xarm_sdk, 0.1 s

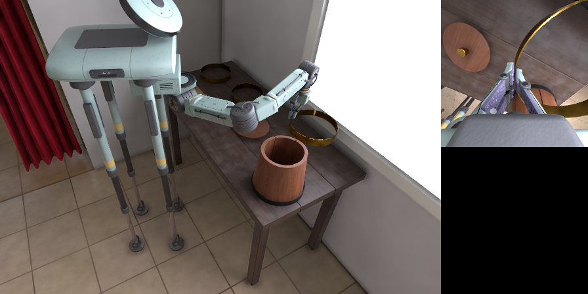R 743 -45 194, -8 7 -99, 77 -63 -11, 2. Base. Camera 293 -1200 1103, 7 72 -69, 100 -8 1
arm.set_servo_cartesian([743.2, -45.1, 194.3, -173.9, 0.1, 50.7])
arm.set_gripper_position(11)
base.move(0.0, 0.0, 0.0)

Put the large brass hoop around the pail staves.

arm.set_servo_cartesian([735.1, -55.8, 245.3, -174.6, 0.1, 42.7])
arm.set_gripper_position(0)
